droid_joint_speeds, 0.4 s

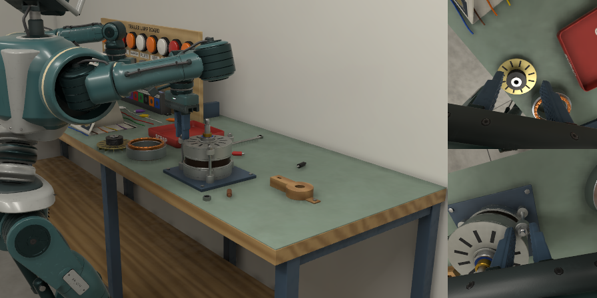R joints 105 39 -103 118 99 -81 77, 382 -124 966, 0 0 -100, -1 100 0, 22. L joints 100 67 -88 121 99 -97 -80, 379 275 1018, 2 0 -100, 71 -71 1, 56. Torso joints 381. Base. Camera -466 -1493 1412, 56 77 -29, 81 -59 0

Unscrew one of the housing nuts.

[0.00, 0.00, 0.00, 0.00, 0.00, 0.00, 0.01, 1.00, 0.00, 0.00, 0.00, 0.00, 0.00, 0.00, 0.00, 0.49, 0.000, 0.000, 0.000, 0.000]
